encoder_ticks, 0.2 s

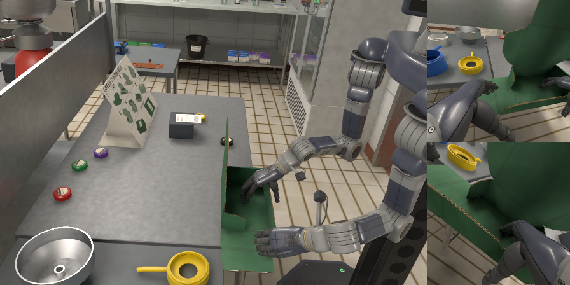R joints -62 3 22 102 -22 -72 35, 404 1 16, 1 1 -100, 99 10 1, 96, tips 15 -12 123, 21 106 124, 4 107 125, -13 107 122, -28 103 103. L joints 26 -2 13 109 48 -94 -9, 381 232 82, -2 -67 -74, -99 -9 11, 96, tips 15 12 123, 21 -106 124, 4 -106 125, -12 -107 122, -28 -104 102. Torso joints 609. Base. Camera 588 967 840, 0 -85 -53, -100 -3 6
1340,2079,2302,3203,1802,1224,2442,96,15,-12,123,21,106,124,4,107,125,-13,107,122,-28,103,103,2349,2027,2198,3287,2597,982,1948,96,15,12,123,21,-106,124,4,-106,125,-12,-107,122,-28,-104,102,609,0,0,2048

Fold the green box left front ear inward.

1351,2092,2312,3180,1832,1210,2414,96,15,-13,124,21,106,124,7,106,127,-13,106,122,-28,105,103,2389,1951,2243,3337,2642,941,1877,96,15,12,123,21,-107,124,4,-106,125,-13,-107,122,-28,-104,102,609,0,0,2048
